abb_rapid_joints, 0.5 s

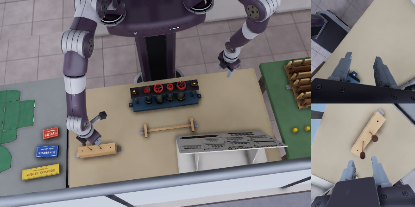R joints 17 57 22 60 1 42 28, 536 -333 1011, -2 1 -100, -71 -70 0, 39. L joints 34 45 41 112 0 -17 -94, 248 314 930, 0 0 -100, 86 51 0, 50. Torso joints 910. Base. Camera 921 -52 2162, -41 0 -91, 12 99 -5
T_ROB_R: MoveAbsJ [17.0,56.9,21.6,60.3,0.7,42.3,27.6], vmax, fine, tool0;
T_ROB_R: g_MoveTo 38.5;
T_ROB_L: MoveAbsJ [34.0,44.6,41.3,111.6,0.1,-17.4,-93.7], vmax, fine, tool0;
T_ROB_L: g_MoveTo 49.8;
Set_torso [909.5];
Set_base [0.0,0.0,0.0];

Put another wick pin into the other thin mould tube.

T_ROB_R: MoveAbsJ [17.6,58.6,21.2,58.7,0.1,42.0,27.5], vmax, fine, tool0;
T_ROB_L: MoveAbsJ [33.9,44.7,41.3,111.5,0.2,-17.4,-93.7], vmax, fine, tool0;
Set_base [0.1,-0.2,0.0];
